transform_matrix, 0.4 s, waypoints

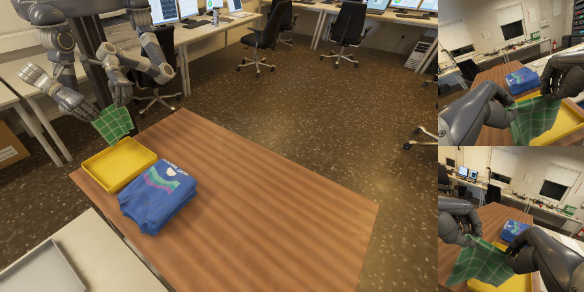R 396 -287 1024, 23 39 -89, 97 1 25, 0, tips 16 41 123, 20 57 126, 4 55 125, -13 50 121, -28 52 109. L 395 -190 1024, 24 -39 -89, -97 -1 -25, 0, tips 17 -40 123, 21 -55 125, 4 -54 125, -13 -50 122, -28 -51 109. Base. Camera 1228 -529 1514, -46 57 -68, 77 64 1
right matrix: -0.106 0.967 0.231 0.396 0.920 0.007 0.391 -0.287 0.377 0.254 -0.891 1.024; gripper: 0.000; thumb: 0.016 0.041 0.123; index: 0.020 0.057 0.126; middle: 0.004 0.055 0.125; ring: -0.013 0.050 0.121; little: -0.028 0.052 0.109
left matrix: -0.086 -0.967 0.238 0.395 -0.921 -0.014 -0.390 -0.190 0.381 -0.253 -0.889 1.024; gripper: 0.000; thumb: 0.017 -0.040 0.123; index: 0.021 -0.055 0.125; middle: 0.004 -0.054 0.125; ring: -0.013 -0.050 0.122; little: -0.028 -0.051 0.109
base: 0.000 0.000 0.000

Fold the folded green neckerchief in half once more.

right matrix: -0.106 0.967 0.230 0.379 0.920 0.008 0.391 -0.244 0.377 0.253 -0.891 1.024; thumb: 0.017 0.054 0.118; index: 0.020 0.047 0.122; middle: 0.004 0.052 0.123; ring: -0.013 0.051 0.121
left matrix: -0.085 -0.968 0.238 0.378 -0.921 -0.014 -0.389 -0.147 0.380 -0.252 -0.890 1.023; thumb: 0.017 -0.054 0.118; index: 0.020 -0.045 0.121; middle: 0.004 -0.051 0.123
